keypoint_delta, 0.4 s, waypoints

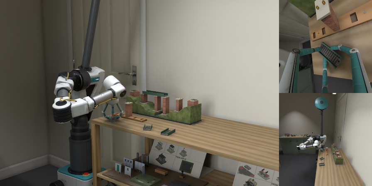R -170 566 2252, -4 80 60, 4 60 -80, 42, tips 0 -24 198, 26 12 199, -26 12 199. Camera 1390, 0 18 98, 100 0 0

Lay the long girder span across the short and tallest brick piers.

R500470500501509488499491512t500500500i492498499m508498499
